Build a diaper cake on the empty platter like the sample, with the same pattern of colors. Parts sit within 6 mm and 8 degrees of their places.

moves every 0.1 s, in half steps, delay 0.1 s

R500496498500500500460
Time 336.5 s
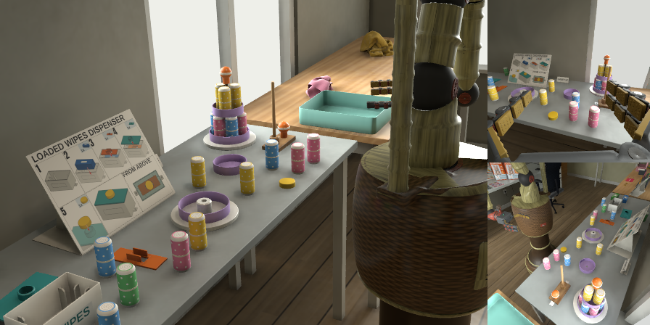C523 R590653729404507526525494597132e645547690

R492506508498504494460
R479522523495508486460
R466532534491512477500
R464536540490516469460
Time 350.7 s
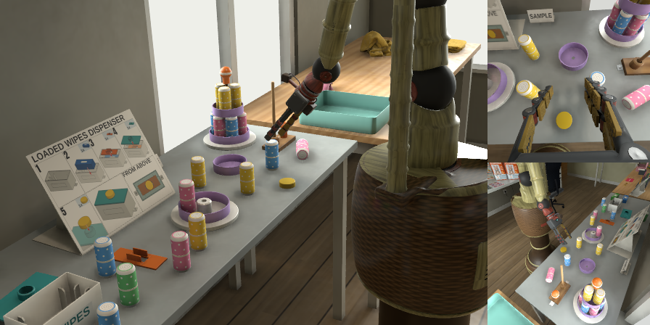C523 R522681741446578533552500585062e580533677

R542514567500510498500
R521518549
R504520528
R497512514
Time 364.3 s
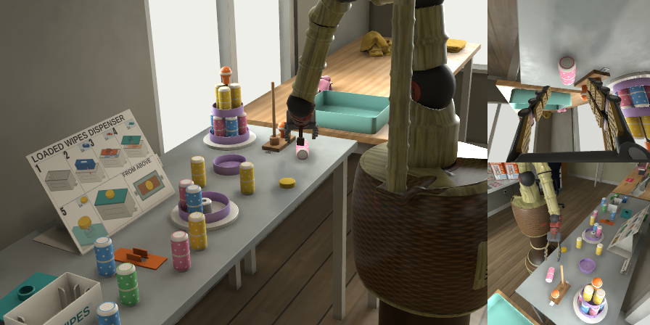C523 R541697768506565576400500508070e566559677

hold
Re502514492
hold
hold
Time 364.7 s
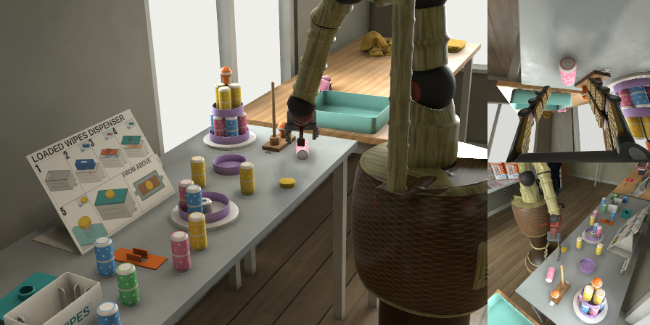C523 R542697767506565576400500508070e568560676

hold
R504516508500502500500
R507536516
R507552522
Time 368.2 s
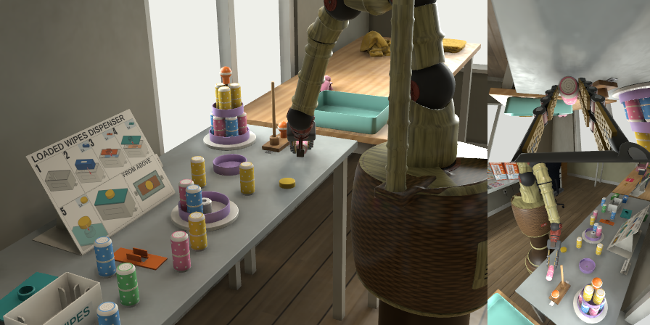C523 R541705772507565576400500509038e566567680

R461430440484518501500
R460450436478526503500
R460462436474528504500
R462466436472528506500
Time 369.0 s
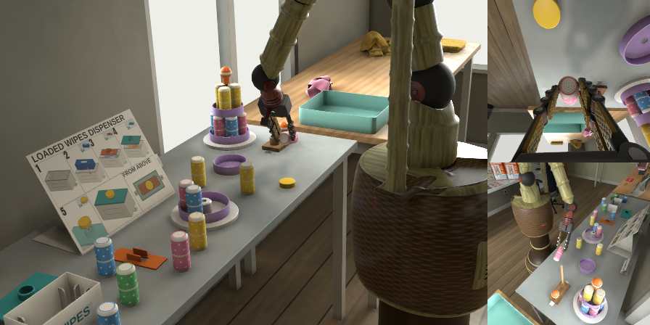C523 R525687747522585547409500542038e556545672

R462466436475528515500
R462466438475528517500
R462464438475528517500
R462464438477530517500
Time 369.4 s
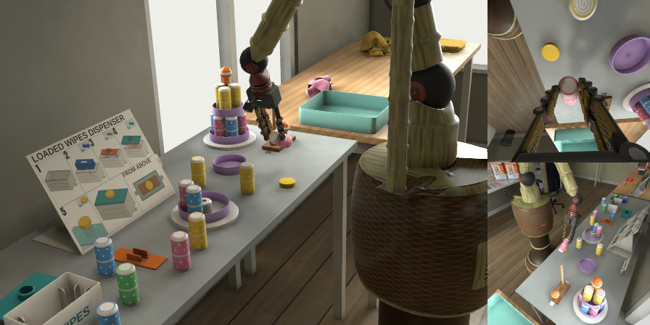C523 R516680732519595525421500561038e556536669

R462464436477530519500
R462466436477528521500
R460464438479528521500
R460466438481528521500
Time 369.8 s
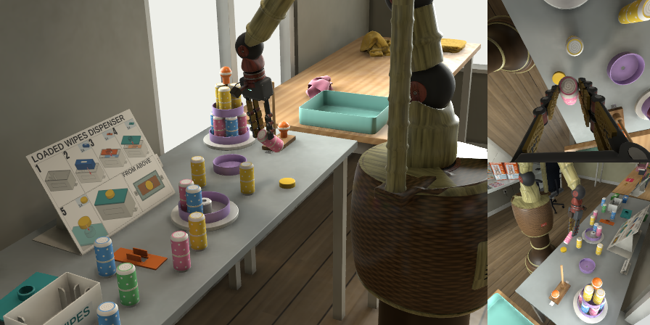C523 R507673719509599507435500576038e559531665

R460466436483528523500
R460468436483530525500
R460468436485530525500
R460472436485528525500
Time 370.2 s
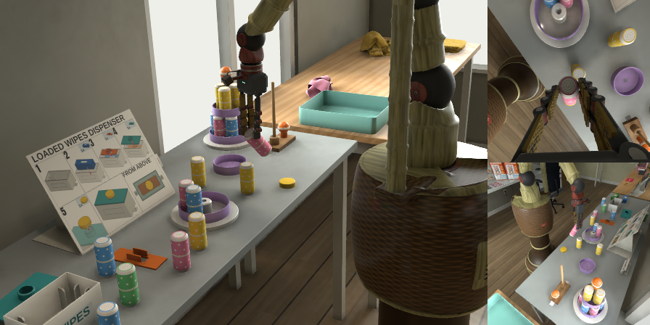C523 R499668707494600497450500587038e562528661

R458474435487528525500
R456478433486528527500
R456482433488528527500
R456486433490528529500
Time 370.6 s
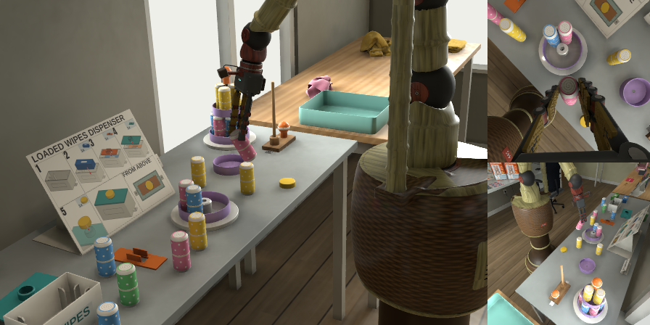C523 R489663694475597492468500595038e567524655

R458494433492528530500
R458500433494528528500
R460514438494528528500
R463526442496528528500
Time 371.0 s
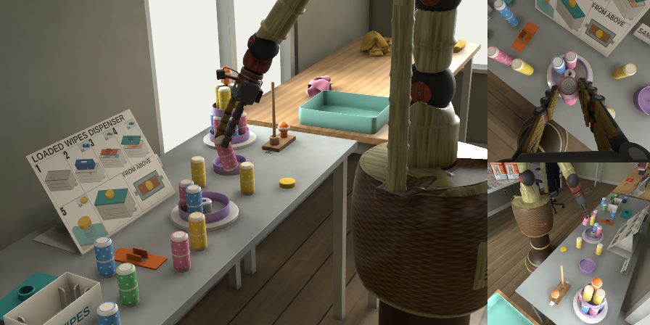C523 R478664678453588496491500600038e572525646

R473540454499526526500
R480548465501522524500
R488560473501518520500
R493566482499514516500
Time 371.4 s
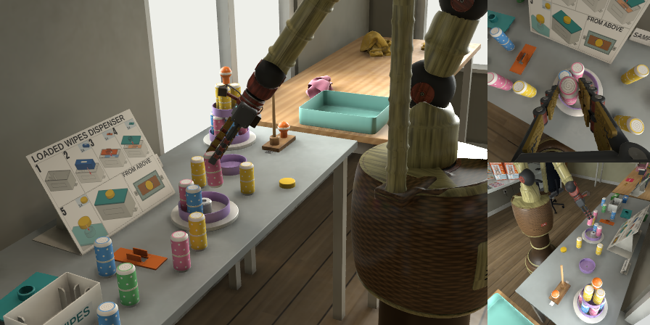C523 R473674670439579504507500600038e579542638

R497562490499508510500
R498548496
R500528500
R502512500
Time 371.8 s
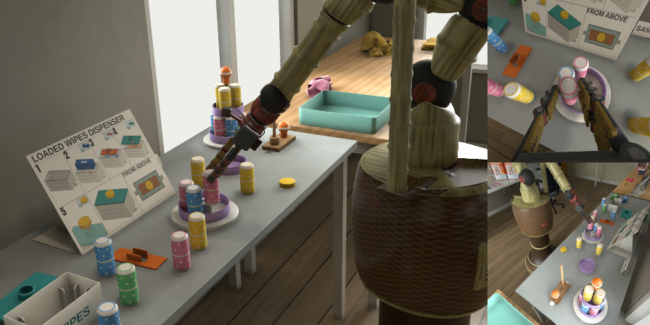C523 R472684669436577506511501599038e581554636

hold
hold
hold
hold
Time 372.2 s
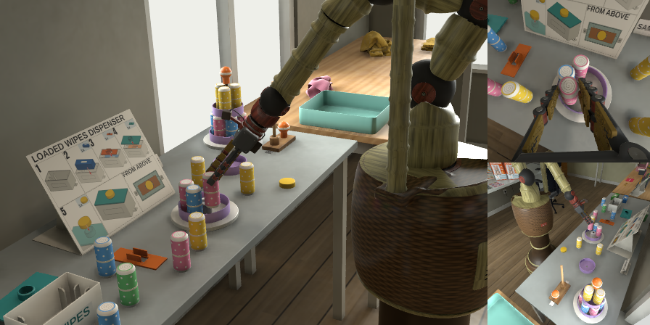C523 R472685669436577506511501599038e581555637

R498512498
R496528498
R498538498500500502500
R502536500
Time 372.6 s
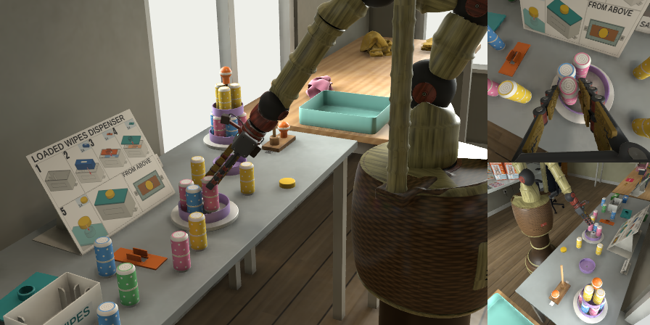C523 R471690669436577506511501599038e578556638

R504528500
R504518500
R504508498
hold
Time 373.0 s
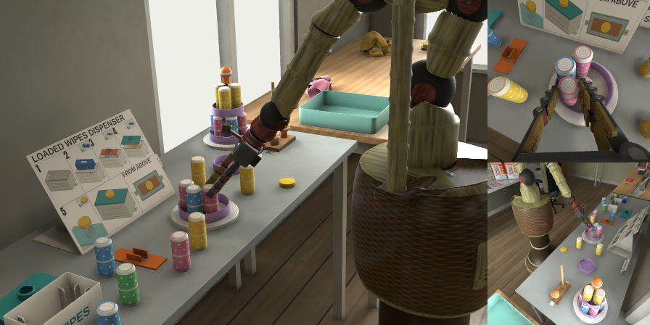C523 R471695669435576507511501599038e573559640

hold
R502498500500500500500
hold
hold
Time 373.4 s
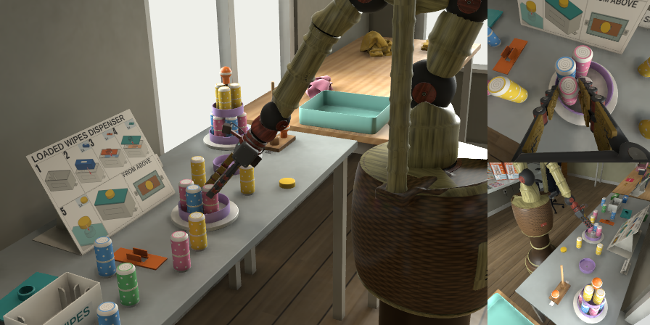C523 R471695669435576507511501599038e573559640

hold
hold
R502496500
hold
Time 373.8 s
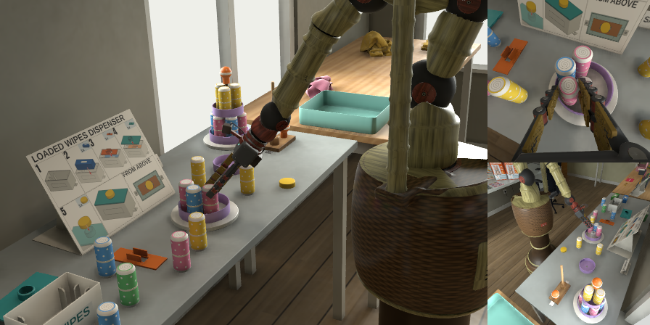C523 R471695669435576507511501599038e573559640

hold
R504496498
hold
R504496498500500500511
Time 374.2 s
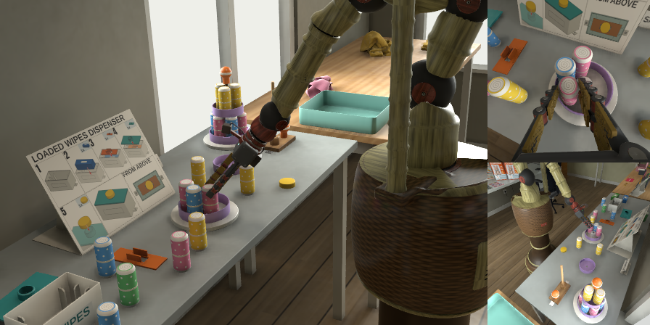C523 R471695669435576507511500599038e573559640

R502496500
hold
hold
hold
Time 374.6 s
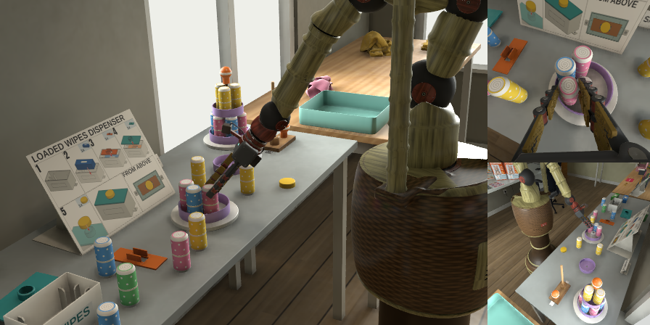C523 R471695669435576507511500599042e573559640

hold
hold
hold
R500484496
R497460490498500500500
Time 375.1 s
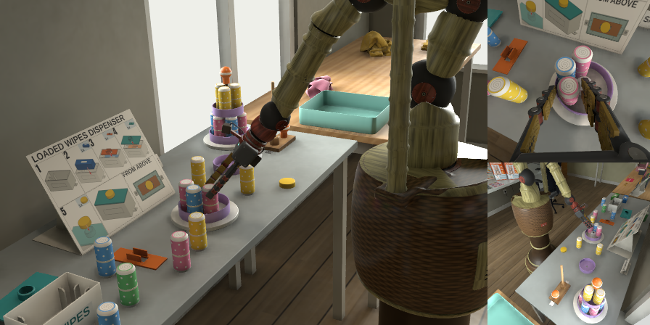C523 R471695669435576507511500599049e573559640

R485438475
R469432452500498498500
R452438433500492498513
R439452418500486500500
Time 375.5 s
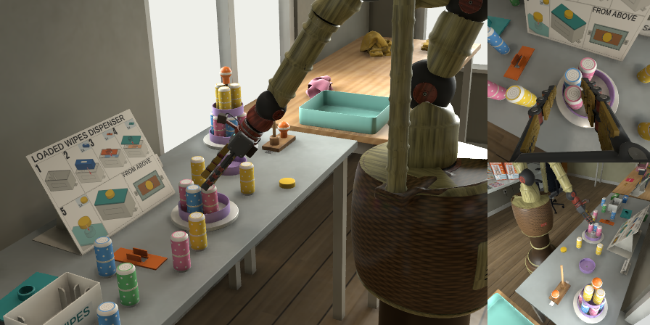C523 R466683662436576506510501600049e572548636

R435470414500480500500
R433478410500478500500
R433482410498478500500
R433482408498478500500
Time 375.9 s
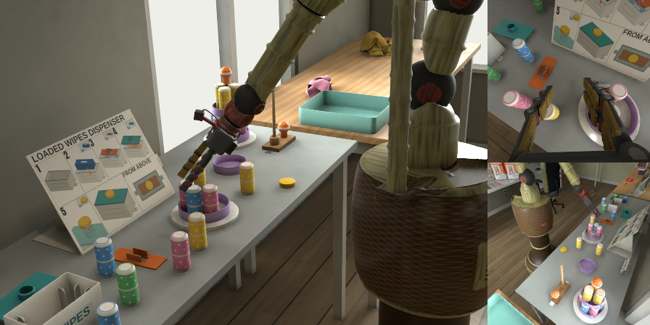C523 R451677643436577497496500600062e561544633

R433486410500478502500
R431492412500478502500
R429502416498480500500
R426512422498480500500
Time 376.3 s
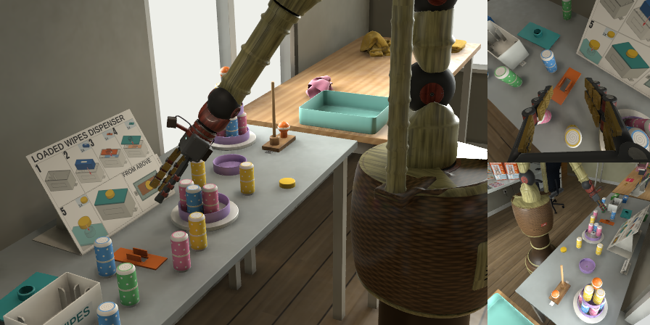C523 R436676624437577488481500598062e546544628

R430526434500482502500
R439532450500486502500
R454532465
R469528482
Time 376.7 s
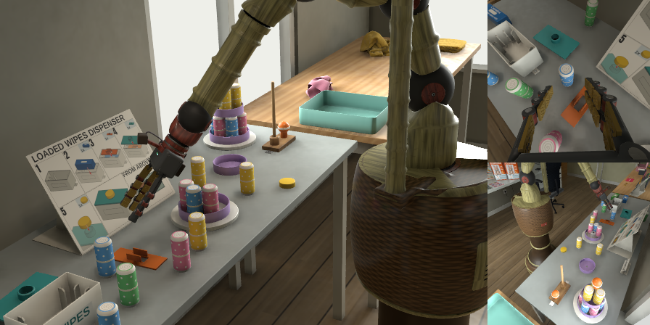C523 R422681612439577481471500596062e534549625

R482520493
R494506498
hold
hold
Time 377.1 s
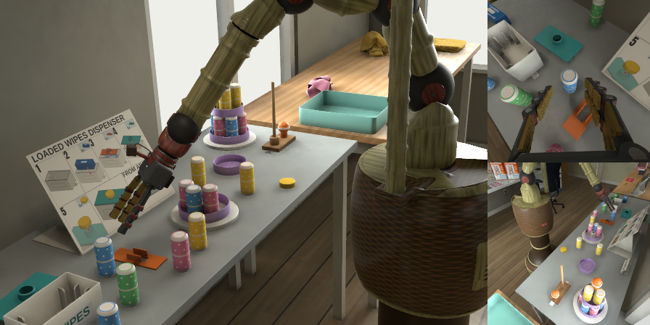C523 R417686609439577480470501595062e529554624

hold
R484520495500498502500
R467542490
R457556487
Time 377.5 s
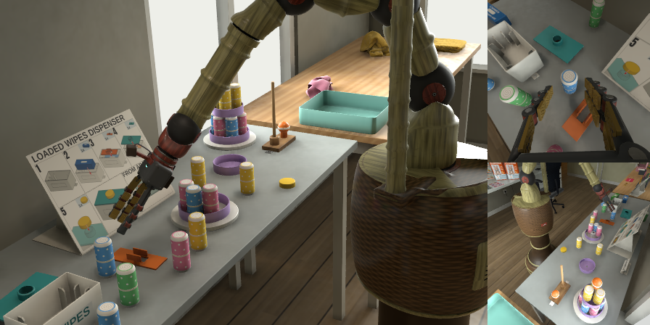C523 R415689609439577480469500595062e526559623

R455550485500500502474
R467540488
R478526493
R490510497
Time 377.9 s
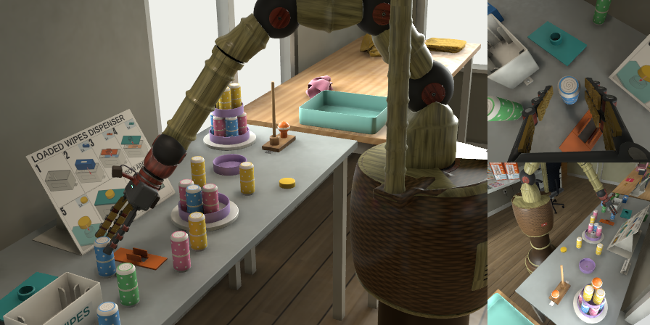C523 R405700606439577480469500595062e519569622

hold
hold
hold
hold
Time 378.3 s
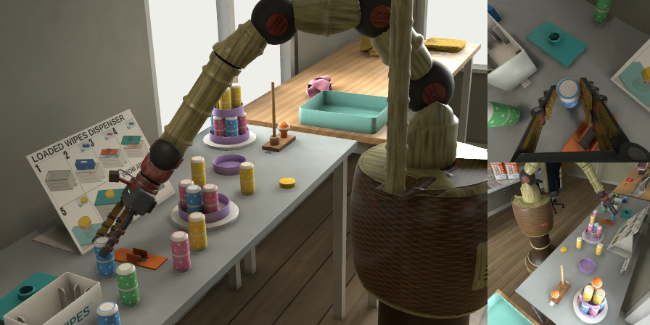C523 R405701606439576480469500595042e518570622

R508474508
R517450521
R530432544
R546434565500498500496
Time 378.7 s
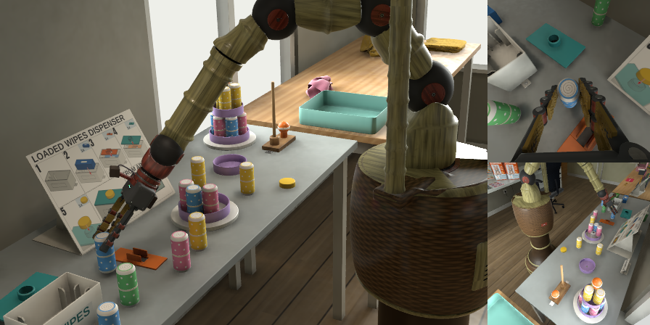C523 R405697608438576480469500595039e520566623

R552440579500496500500
R555450585500494500500
R557458587500492498500
R557460587500492498500
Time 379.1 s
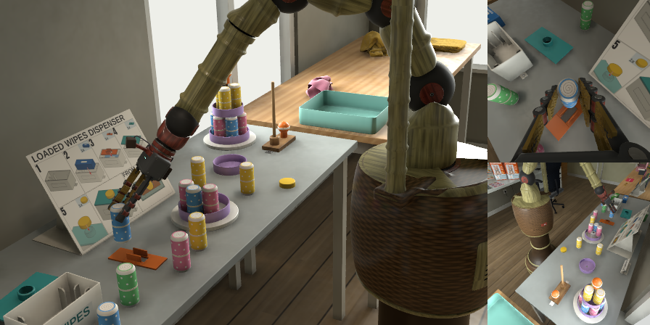C523 R417684626439576478466500594039e530551635

R557462589500492500500
R559466592500492500500
R561466592500492500500
R559468592500492498500
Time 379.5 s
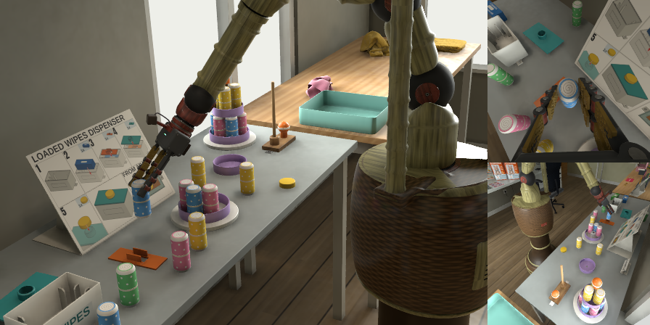C523 R428676645440576474461500592038e538543646

R559468592500492498500
R559470592500492498500
R559470592500492500500
R559468592502492500500
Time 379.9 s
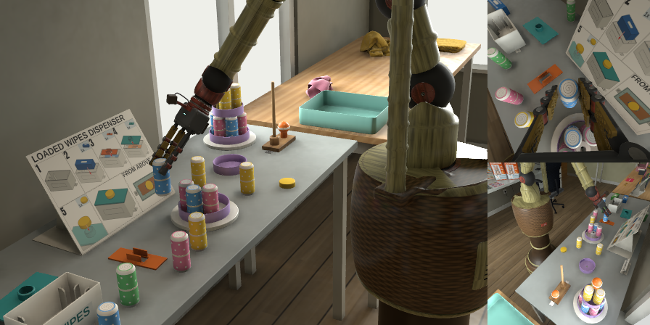C523 R441670664442576471456501590038e545538656

R559468592502492500500
R557474589500492500500
R553490583500494498500
R546510573500494498500
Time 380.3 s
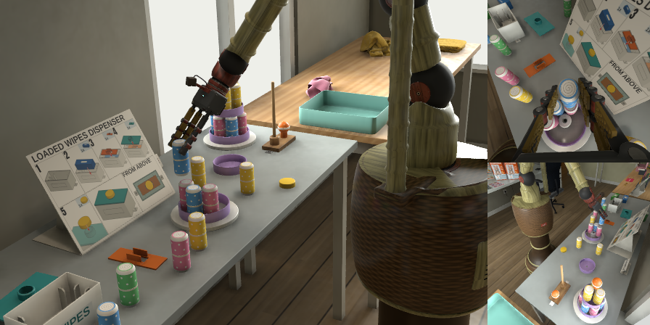C523 R451665681443576468451500587038e551536663

R531540548500494500500
R517564525500496500500
R508576508502496500500
R504570500
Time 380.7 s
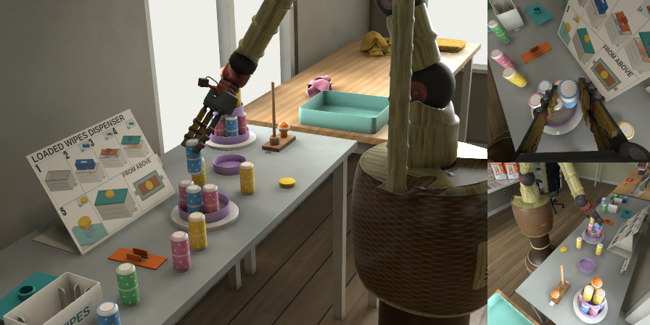C523 R458675692445576466447501585038e548544673

R504554498
R506536498
R504516500
hold
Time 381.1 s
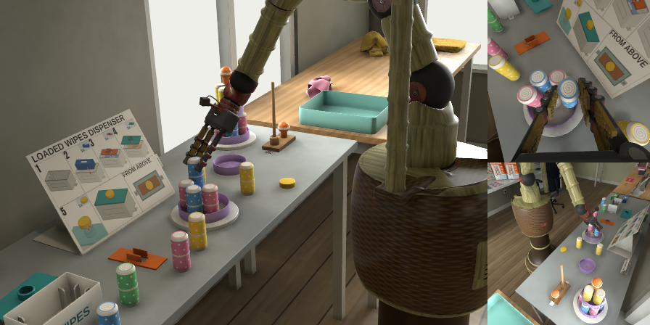C523 R458686692445576466447500585038e545549675

hold
hold
R500512494
R499530488
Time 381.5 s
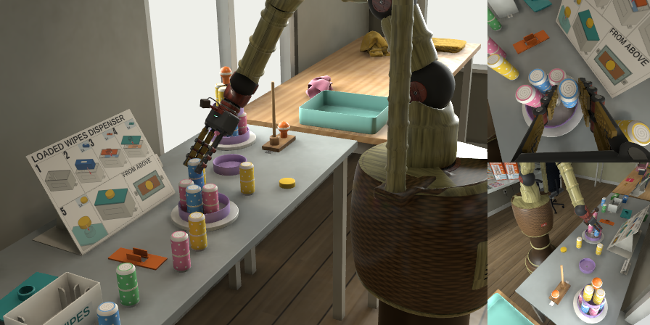C523 R458687692445576466447500585038e545550675

R501540488
R500538496
R502530500
R506522498
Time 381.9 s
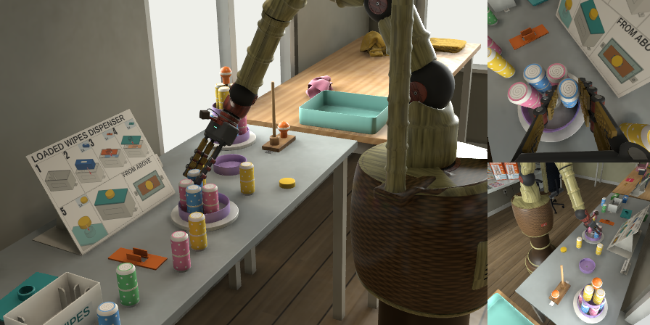C523 R457696690445576466447500585038e542555676

R504508500
hold
hold
hold
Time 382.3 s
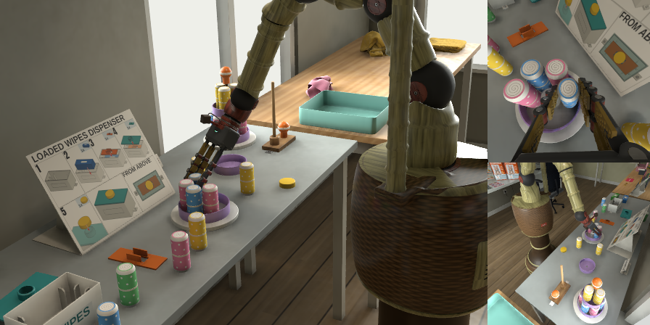C523 R457698690445576466447500585038e541558677

hold
R502498498500500500511
hold
hold
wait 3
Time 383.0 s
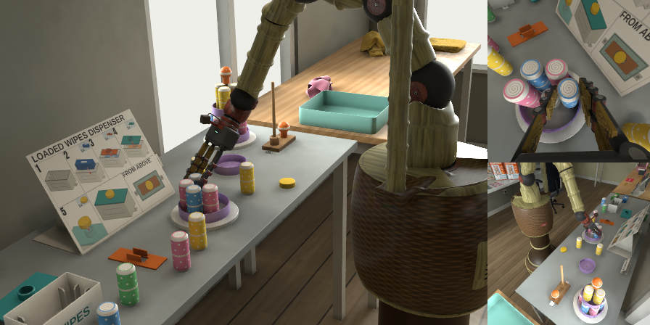C523 R457698690445576466447500585048e541558677

hold
hold
R502478500
R502448500
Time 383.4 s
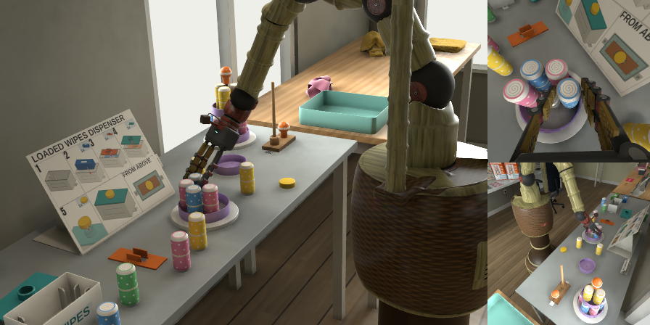C523 R457697690445576466447500585049e541557677

R502422494
R501412478
R497424452
R491448419
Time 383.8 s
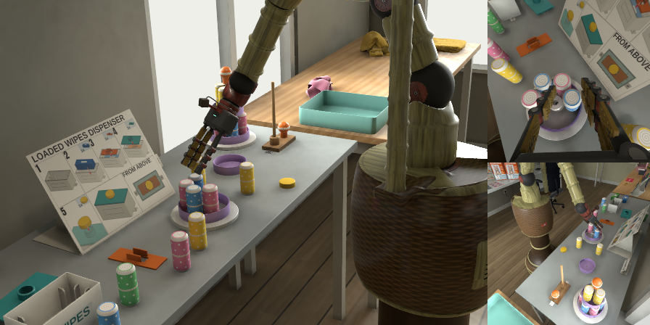C523 R457681686445576466447499585049e547545670

R488474395498498500513
R486486387500496500500
R487492385500496500500
R489494385
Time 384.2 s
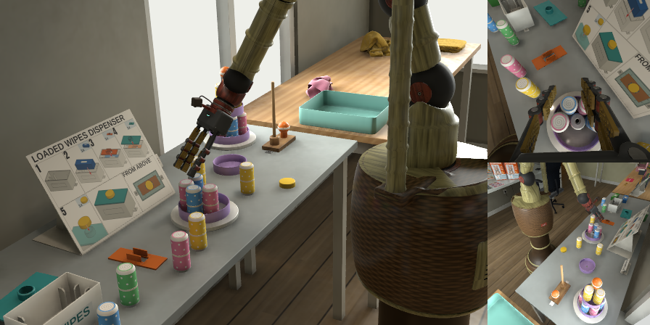C523 R453677662446577465446500584051e546540657

R491496385498496500500
R489494385
R489496385498496502500
R487494385
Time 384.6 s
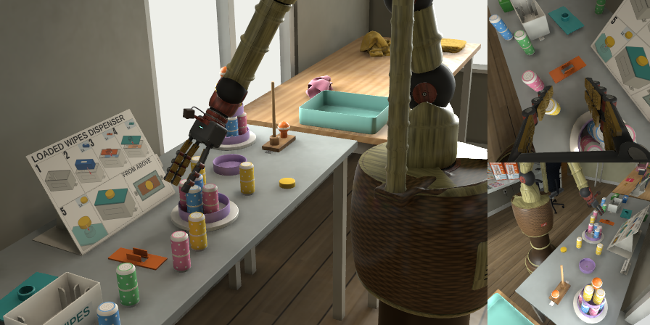C523 R450677638447576464444500583062e545539644

R489494385500496500500
R486494387
R488496387
R489496385498496502500
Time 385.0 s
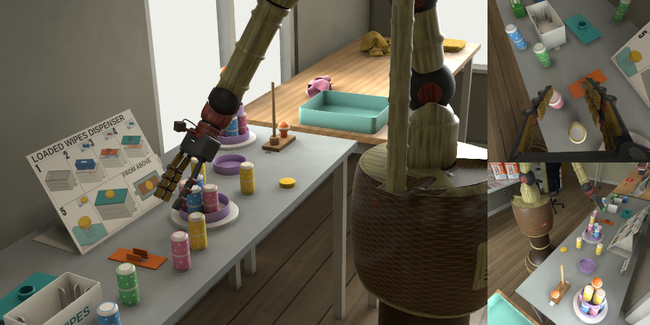C523 R446677613447577464443500582062e544539632

R487496385
R484496387
R486498387500498500500
R484498387500496500500
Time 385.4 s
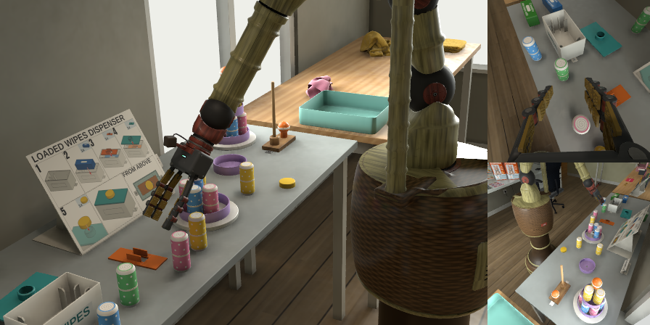C523 R443677589448577462441500581062e542541620

R482500387
R482502387498496502500
R482506389
R480510391
